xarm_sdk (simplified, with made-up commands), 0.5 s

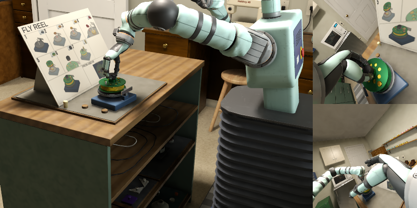R 383 -83 332, -33 93 -14, 85 36 40, 81, tips 13 -10 103, 18 89 104, 3 90 105. L 535 318 118, 0 0 -100, -19 -98 0, 21, tips 13 -22 104, 20 -56 105, 4 -56 106. Camera -154 1488 601, 37 -84 -40, -91 -42 3
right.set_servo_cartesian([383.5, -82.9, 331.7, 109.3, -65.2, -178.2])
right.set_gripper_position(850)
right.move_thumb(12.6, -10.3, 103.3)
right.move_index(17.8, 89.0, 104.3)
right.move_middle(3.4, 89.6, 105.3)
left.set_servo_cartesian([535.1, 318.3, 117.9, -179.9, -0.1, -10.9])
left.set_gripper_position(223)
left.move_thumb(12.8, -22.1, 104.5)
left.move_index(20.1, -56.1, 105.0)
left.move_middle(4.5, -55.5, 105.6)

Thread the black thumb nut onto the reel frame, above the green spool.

right.set_servo_cartesian([383.4, -82.3, 331.9, 109.3, -65.1, -178.2])
left.set_servo_cartesian([535.2, 318.8, 116.4, -180.2, -0.3, -64.1])
left.set_gripper_position(67)
left.move_thumb(13.7, -38.2, 99.9)
left.move_index(19.0, -49.2, 103.3)
left.move_middle(5.5, -46.4, 102.6)
